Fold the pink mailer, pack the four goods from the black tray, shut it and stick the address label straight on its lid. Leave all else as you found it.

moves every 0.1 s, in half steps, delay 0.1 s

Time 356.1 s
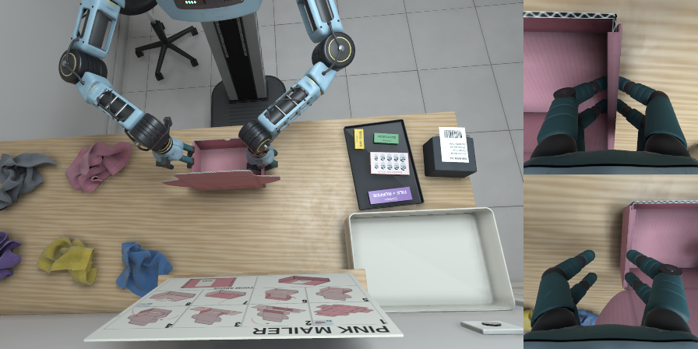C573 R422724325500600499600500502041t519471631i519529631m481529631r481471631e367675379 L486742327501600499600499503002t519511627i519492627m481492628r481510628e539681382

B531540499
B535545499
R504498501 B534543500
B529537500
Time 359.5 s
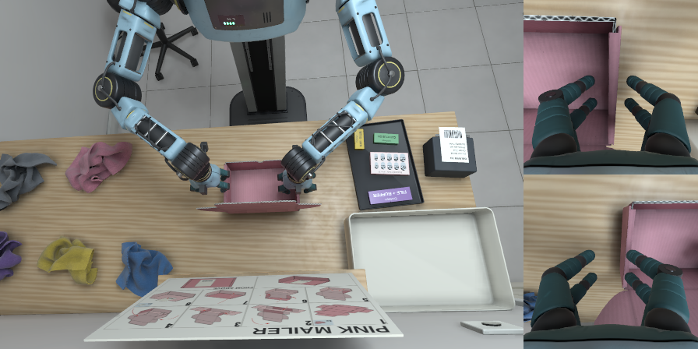C573 R449724306500600500600500502041t519471631i519529631m481529631r481471631e394675359 L512736307500600499600500503042t519529631i519471631m481472631r481529631e566679362

R500502504 L520426508
R499510508 L536456508
R500514511 L541482506
R499512508 L530498506
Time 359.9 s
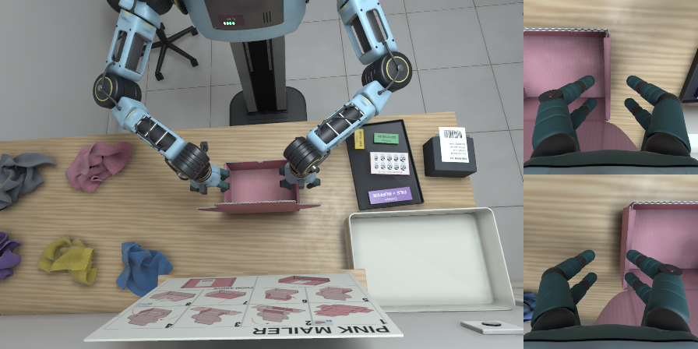C573 R449725306500600500600500502041t519471631i519529631m481529631r481471631e393676359 L516726308500600499600500502042t519529631i519471631m481472631r481529631e571676362

hold
hold
hold
R499512502 L499512502501502498500
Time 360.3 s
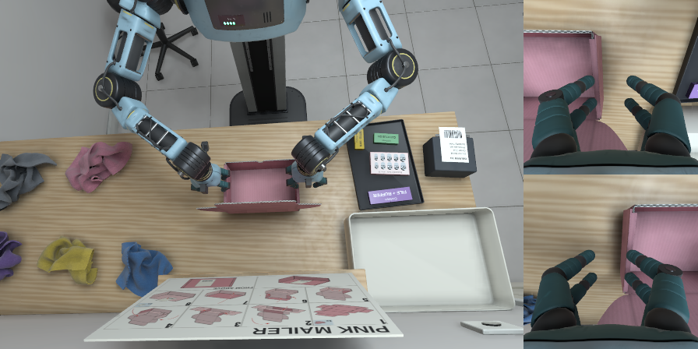C573 R449726307500600500600500502041t519471631i519529631m481529631r481471631e393676360 L519726308500600500600500502042t519529631i519471631m481472631r481529631e572676363

R499524504 L499524502
R499534504 L499534502
R499534502 L499534502
R499526502500502500500 L499526502
